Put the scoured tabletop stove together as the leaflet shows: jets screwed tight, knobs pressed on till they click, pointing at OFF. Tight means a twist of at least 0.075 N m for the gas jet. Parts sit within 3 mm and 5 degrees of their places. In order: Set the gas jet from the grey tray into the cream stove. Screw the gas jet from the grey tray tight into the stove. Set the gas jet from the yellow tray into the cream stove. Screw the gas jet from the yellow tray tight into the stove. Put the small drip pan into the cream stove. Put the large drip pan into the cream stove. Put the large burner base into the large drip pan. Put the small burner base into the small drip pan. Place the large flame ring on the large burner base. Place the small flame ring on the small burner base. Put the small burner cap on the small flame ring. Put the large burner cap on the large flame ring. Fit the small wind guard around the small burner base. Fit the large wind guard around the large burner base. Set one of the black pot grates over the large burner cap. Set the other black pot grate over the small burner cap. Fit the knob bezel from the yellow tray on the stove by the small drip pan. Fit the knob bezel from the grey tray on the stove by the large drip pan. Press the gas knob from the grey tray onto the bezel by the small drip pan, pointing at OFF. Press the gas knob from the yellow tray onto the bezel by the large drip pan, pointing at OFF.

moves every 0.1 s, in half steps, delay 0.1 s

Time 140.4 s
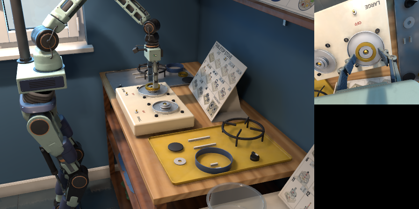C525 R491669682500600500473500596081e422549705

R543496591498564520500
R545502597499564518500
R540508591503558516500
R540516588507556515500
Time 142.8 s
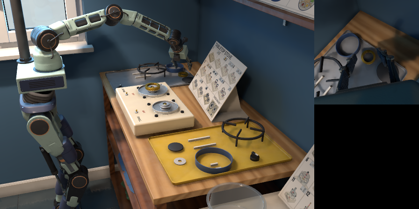C525 R535685774521580556593500464075e440595721

hold
R501516502500514500500
R500532503500526500500
R498538504500520500500
R500532500
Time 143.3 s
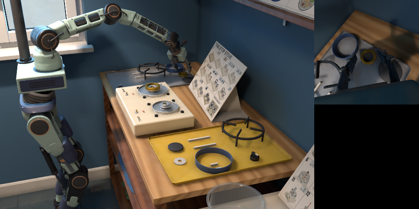C525 R535689775527580554589500454075e439594723

R502524499
R500512500
hold
hold
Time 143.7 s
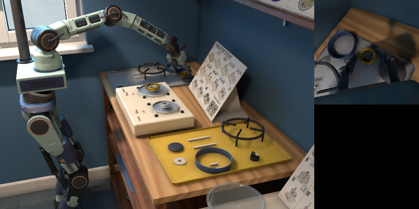C525 R535694775528580553588500453075e439597724

R500500500
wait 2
R500500500500500500460
R500500500500500500460
R500500500500500500460
R500500500500500500460
